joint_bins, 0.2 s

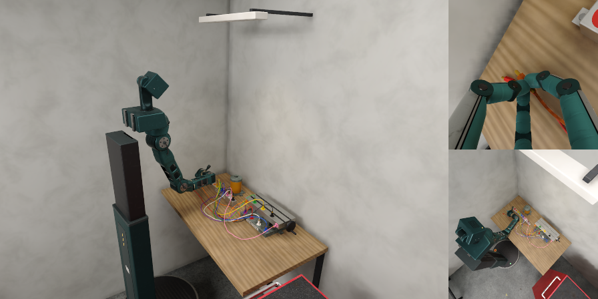R joints -6 15 72 82 -76 84, 495 243 925, 14 65 -74, -2 -75 -66, 0, tips 0 1 145, 9 5 150, -10 6 150. Torso joints 784. Base. Camera -559 -1320 1940, 59 71 -37, 77 -64 2

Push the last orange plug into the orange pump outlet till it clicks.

122 138 141 95 114 139 77 128 128 128 128 128 128 128 128 128 128 128 128 128
